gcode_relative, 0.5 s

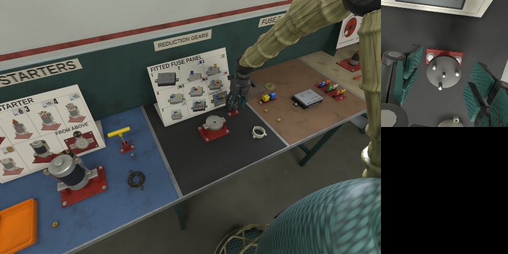R 694 -231 70, 1 0 -100, -26 -97 0, 66. Camera 204 326 730, 55 -32 -77, -51 -86 -1

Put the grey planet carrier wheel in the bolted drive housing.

G91 G1 X0.1 Y0.2 Z0.6 A0.1 B0.3 C0.0 S25.7
